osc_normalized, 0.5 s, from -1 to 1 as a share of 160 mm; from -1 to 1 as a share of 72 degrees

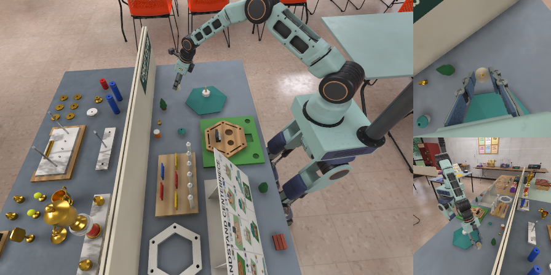R 584 -451 853, 34 -15 -93, -40 -92 0, 36. Base. Camera 536 497 1659, -6 -57 -82, -99 14 -2

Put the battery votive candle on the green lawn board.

[0.000, 0.000, 0.000, 0.000, 0.000, 0.000, 0.59, -0.007, 0.283, 0.000]
